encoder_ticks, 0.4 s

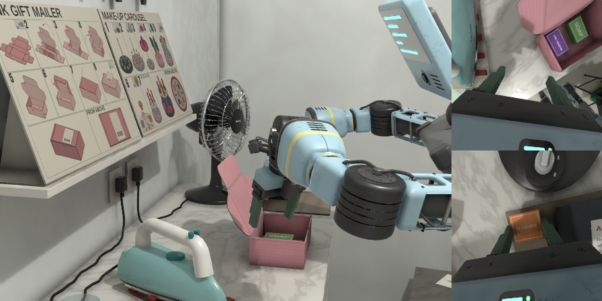R joints 136 57 -110 76 92 -62 18, 656 -458 50, 34 1 -94, 1 -100 0, 57. L joints 130 41 -82 106 92 -81 21, 548 129 156, 21 -26 -94, -71 -70 3, 85. Torso joints 280. Base. Camera 388 1389 558, 20 -96 -20, -98 -21 1
3591,2702,791,2911,3100,1348,2251,57,3527,2513,1121,3256,3093,1122,2286,85,280,0,0,2048

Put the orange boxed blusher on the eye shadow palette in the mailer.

3690,2699,787,3130,3045,1264,2475,54,3529,2512,1122,3255,3094,1120,2286,85,279,0,0,2048
